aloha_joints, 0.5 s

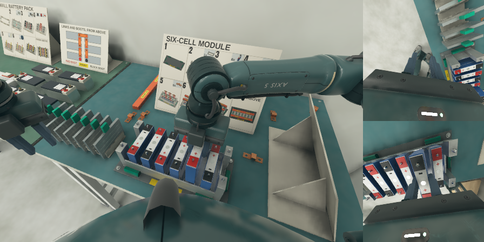R joints 89 30 -89 122 -90 91 -63, 336 -68 131, -1 0 -100, -43 -90 0, 27. L joints 119 74 -112 126 -80 90 -99, 349 302 180, 1 0 -100, 50 -87 0, 33. Torso joints 404. Base. Head -5 47. Camera 109 -7 491, 68 -6 -73, -8 -100 0
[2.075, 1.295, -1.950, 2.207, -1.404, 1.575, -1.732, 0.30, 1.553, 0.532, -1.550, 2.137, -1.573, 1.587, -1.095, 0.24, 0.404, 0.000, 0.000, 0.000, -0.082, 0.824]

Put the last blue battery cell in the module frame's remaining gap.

[2.075, 1.296, -1.950, 2.208, -1.404, 1.575, -1.732, 0.30, 1.485, 0.530, -1.610, 2.130, -1.672, 1.539, -1.097, 0.01, 0.404, 0.000, 0.000, 0.000, -0.083, 0.824]
